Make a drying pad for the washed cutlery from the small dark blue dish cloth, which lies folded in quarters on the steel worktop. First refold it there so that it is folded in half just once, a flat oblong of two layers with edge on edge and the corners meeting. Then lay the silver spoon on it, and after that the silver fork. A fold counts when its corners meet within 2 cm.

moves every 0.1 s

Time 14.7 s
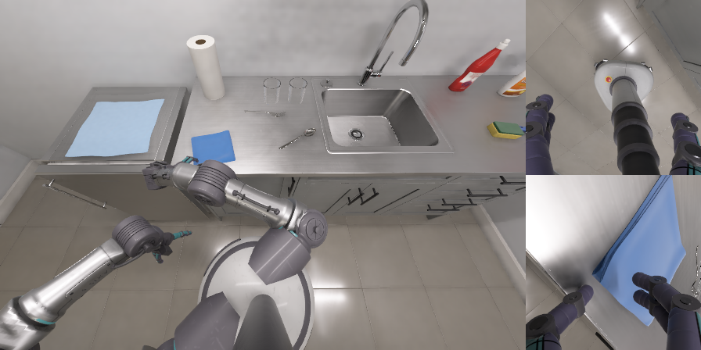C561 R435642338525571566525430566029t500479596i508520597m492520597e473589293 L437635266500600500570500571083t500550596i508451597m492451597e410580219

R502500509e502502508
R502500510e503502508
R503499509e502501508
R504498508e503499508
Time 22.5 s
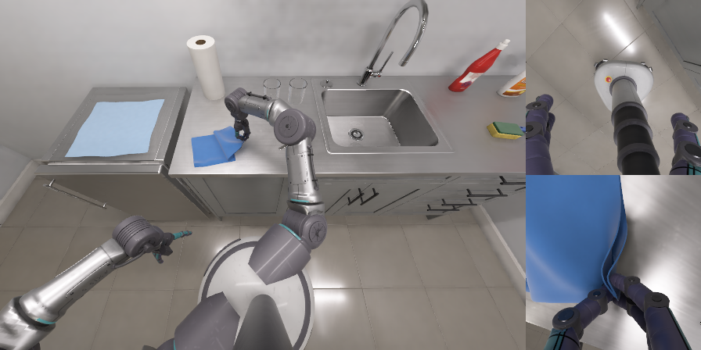C561 R483635365499600500583501556000t500496597i508503598m492503597e523582328 L437636266500600500570500571083t500550596i508451597m492451597e409580219

R535506495497509505500e541504500
R532506495497507503500
R530507495499505501500
R529507496500504500500
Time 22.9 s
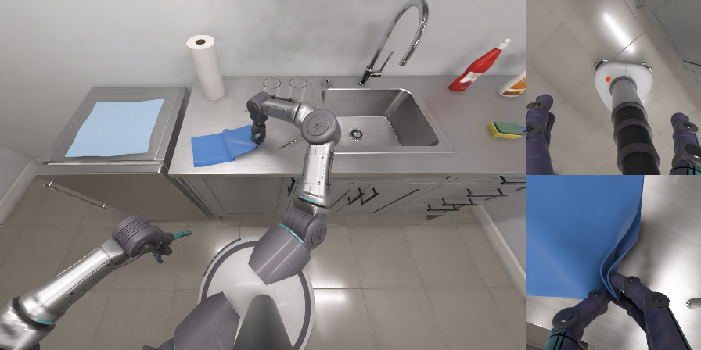C561 R497638363494600497588507546000t500496597i508503598m492503597e539583327 L437635266500600500570500571083t500550596i508451597m492451597e409580219

R528508496500504500500
R526508496500503500500
R522508496500503500500t500517490m500488494
R513506497t500509494i500493495m500495496
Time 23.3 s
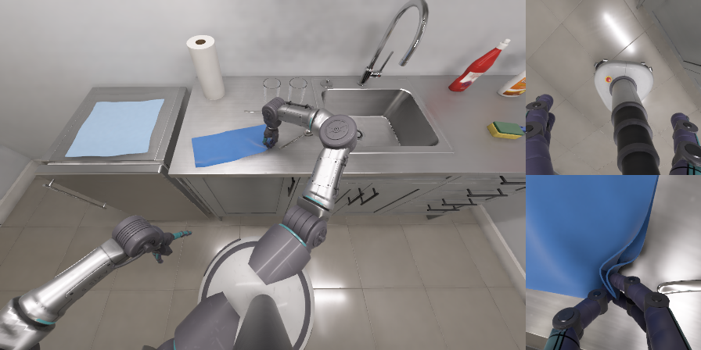C561 R508642362493600497591507542000t500496597i508503598m492503597e549586325 L437635266500600500570500571083t500550596i508451597m492451597e409580219

Rt500493498i500508498m500508499
Rt500482499i500517499m500517500
R500499500t500480500i500519499m500519500
Rt500486500i500513500m500513500
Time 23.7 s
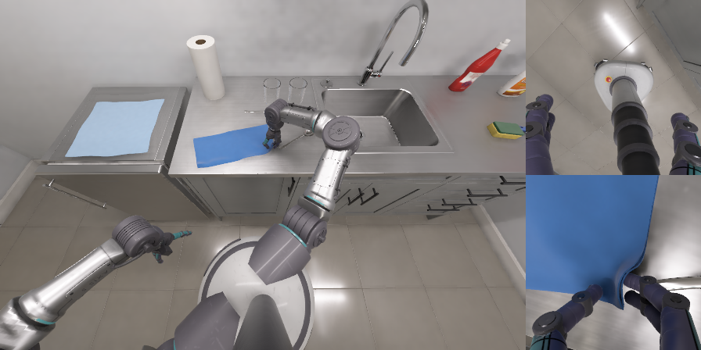C561 R509642361494600497591507541022t500483596i508516597m492516597e550587324 L437635266500600500570500571083t500550596i508451597m492451597e409580219

Rt500495500m500506500
hold
R501499500t500499500i500502500m500502500
R506499501t500495500i500505500m500505500
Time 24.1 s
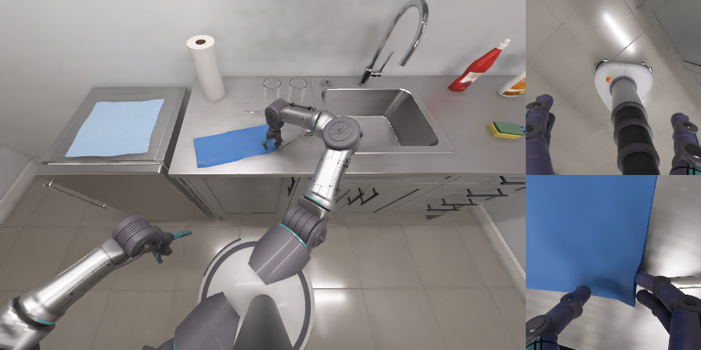C561 R509642361494600497591507541034t500477596i508522597m492523597e550587324 L437635266500600500570500571083t500550596i508451597m492451597e410580219

R511498503t500493500i500507500m500507500
R513495503m500505500
R513490503t500497500e509504497
R512482503e508501496
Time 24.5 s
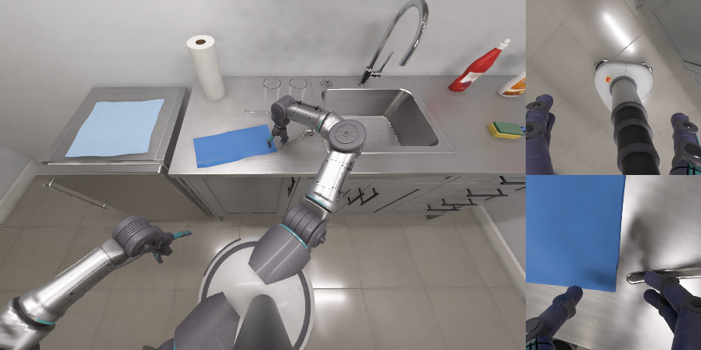C561 R515639363494600497591507541046t500471596i508528597m492528597e554588323 L437635266500600500570500571083t500550596i508451597m492451597e409580219

R511477503e506497495
R507483501
hold
hold
hold
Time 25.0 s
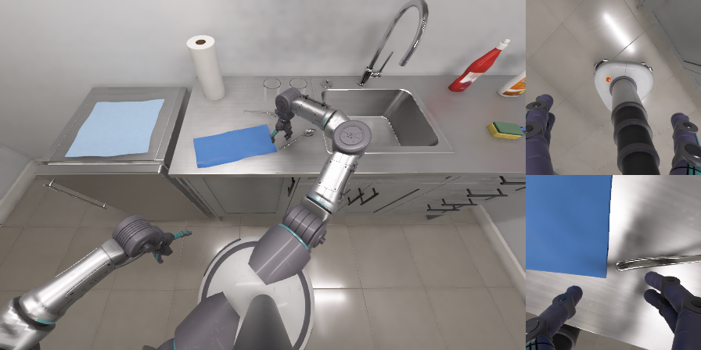C561 R517634363494600497591507541046t500471596i508529597m492528597e555587322 L437635266500600500570500571083t500550596i508451597m492451597e409580219

R508500503507489497500t500503500i500496500m500497500e512519500
R517501506514477495500t500507500i500493500m500493500
R522501508517472495500t500510500i500490500m500490500
R524501508518472495500t500503500i500497500m500497500
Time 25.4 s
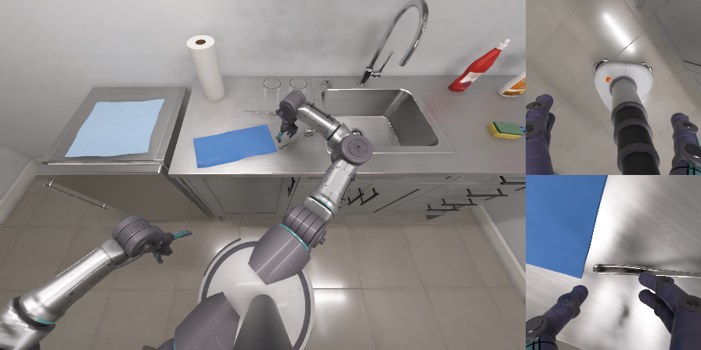C561 R523634366497599512576494564035t500477596i508523597m492522597e562603322 L437635266500600500570500571083t500550596i508451597m492451597e409580219

R523501508519471494500t500501500m500499500e511551491
R524502508519471493500t500503500i500498500m500498500e511540486
R525502508519471493500t500504499e513529482
R525502508519471494500t500509498i500493499m500493499e515521479
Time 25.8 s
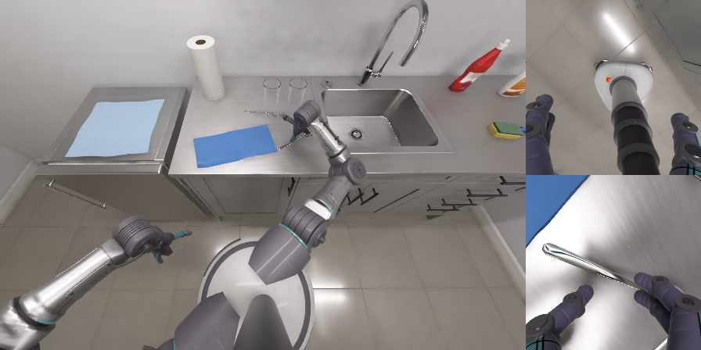C561 R533635370495593538542468585029t500480596i508520597m492520597e567622316 L437635266500600500570500571083t500550596i508451597m492451597e409580219

R524501508519470494500t500502500i500498500m500498500e515518477
R524501508519470494500t500502500i500498500m500497500
R524501508519470494500t500498501m500501500
R524502509519470493500
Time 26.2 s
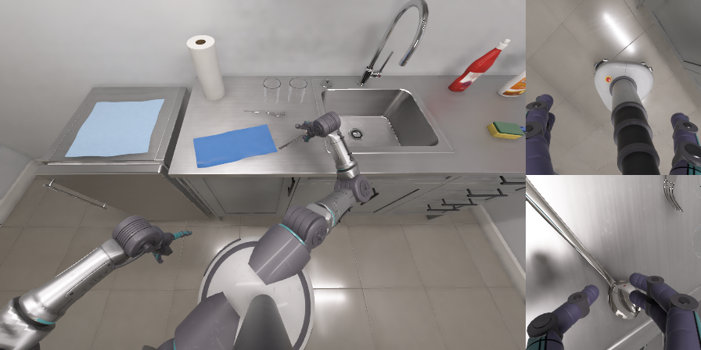C561 R543635373481580557501442582022t500483596i508517597m492517597e572630307 L437635266500600500570500571083t500550596i508451597m492451597e409580219

R524502509519470493500m500501500
R524502508518471494500
R516501506512480496500i500501500e498509495
R506500503505491498500e498504500
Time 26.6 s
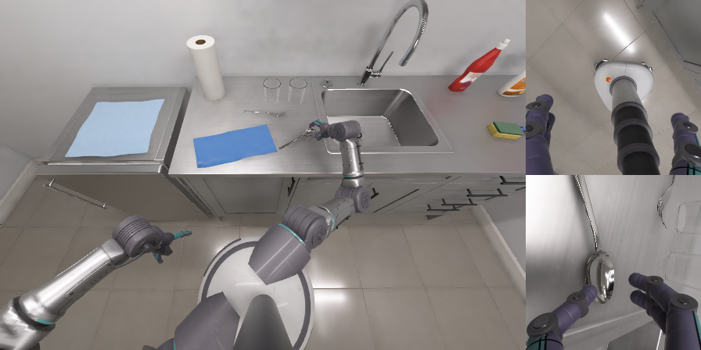C561 R552636377464567564468426559024t500482596i508517597m492517597e573635302 L437635266500600500570500571083t500550596i508451597m492451597e409580219

R500500500501498499500
hold
hold
R499510502500502500500
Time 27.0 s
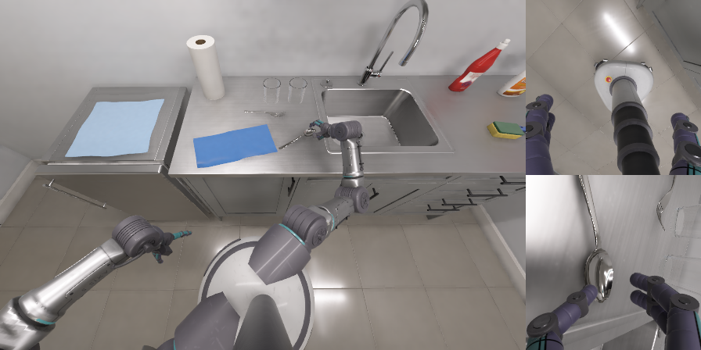C561 R552636377463567564466426558024t500482596i508518597m492517597e573635302 L437635266500600500570500571083t500550596i508451597m492451597e409580219

R498518503500503500500
R498517503
R498511502500501500500t500502500i500498500m500498500
R499506501t500505500i500495500m500495500
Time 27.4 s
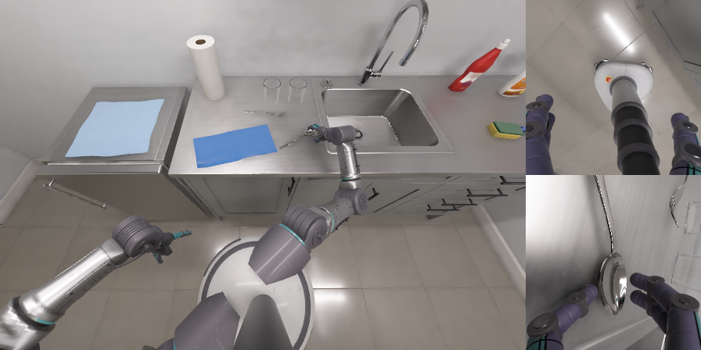C561 R552642378465567565468426559023t500483596i508517597m492517597e572637300 L437635266500600500570500571083t500550596i508451597m492451597e409580219

R500503500t500505500
R501502499t500505500i500495500m500495500
R501502498t500505500i500495500m500495500
R501501498t500505500i500495500m500495500
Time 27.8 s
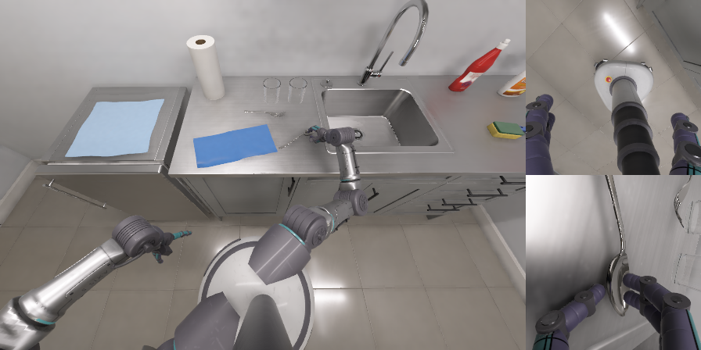C561 R552644378465567566468426559011t500489596i508512597m492511597e572638300 L437635266500600500570500571083t500550596i508451597m492451597e409580219

R501501498t500505500i500495500m500495500
R501502498t500505500i500495500m500495500
Rt500505500i500495500m500495500
Rt500505500i500495500m500495500
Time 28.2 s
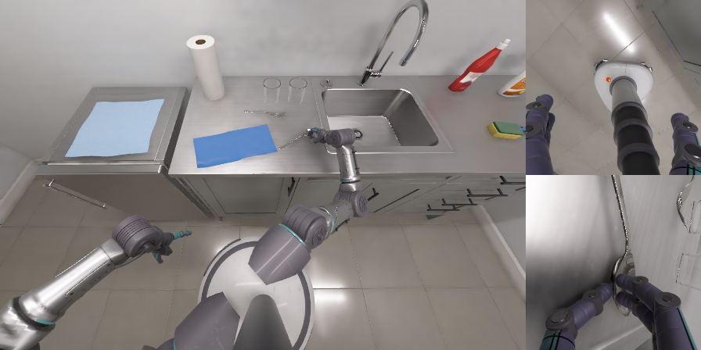C561 R552644377465567566468426559001t500494597i508507597m492506597e573638299 L437635266500600500570500571083t500550596i508451597m492451597e409580219

Rt500503498i500497499m500498499
Rt500509495i500494497m500494497
Rt500513492i500490495m500491495
R500498499t500514492i500490495m500490495
